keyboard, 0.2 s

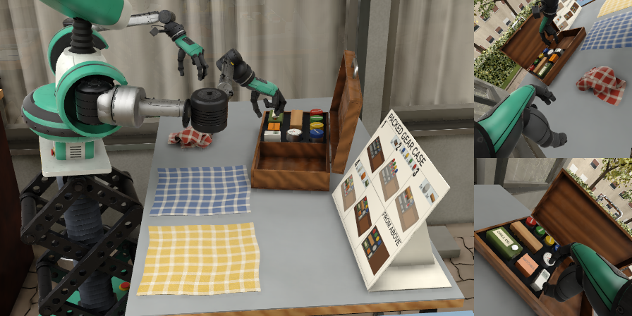R 77 734 1727, 8 100 3, 99 -8 13, 40, tips 15 20 124, 24 74 125, 6 76 125, -10 40 65, -21 39 59. L -186 703 2028, 0 100 -1, -85 0 52, 70, tips 15 -4 124, 24 -89 126, 7 -89 125, -10 -40 66, -22 -39 59. Base. Camera 1702, -1 46 89, 100 3 0

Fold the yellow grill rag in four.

R> a10 r4 s44 k1 q4 x1 thumb 0 1 0 index 0 -1 0
